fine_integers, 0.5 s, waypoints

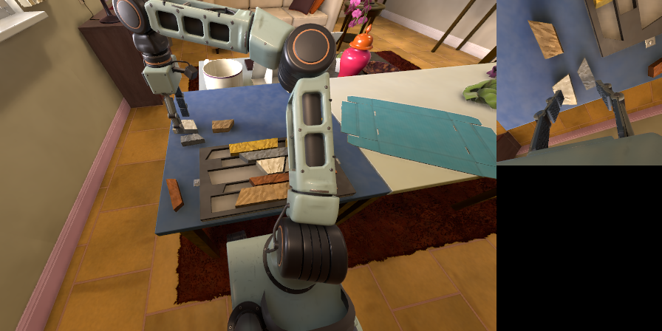R 485 262 886, 2 1 -100, -99 12 -1, 77. Base. Camera -8 122 1252, 58 -10 -81, -18 -98 0
48526,26218,88554,-20709,23406,-87,7677,0,0,0

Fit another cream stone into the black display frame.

53238,28131,87996,-19059,22108,2625,7678,1,-1,0
